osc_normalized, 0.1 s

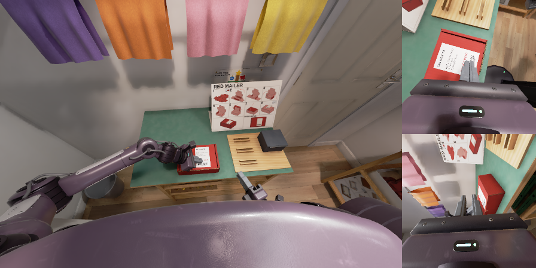R 286 -194 995, 93 34 -13, -14 0 -99, 13. L 389 -24 950, 11 -63 -77, -99 -17 -1, 0. Base. Head -5 56. Camera 124 -7 1587, 56 -5 -83, -9 -100 0

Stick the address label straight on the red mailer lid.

[-0.005, -0.015, 0.014, 0.001, -0.009, 0.000, 0.03, -0.001, 0.098, 0.064, 0.002, 0.008, 0.004, 0.27, 0.000, 0.000, 0.000, 0.000, 0.000]
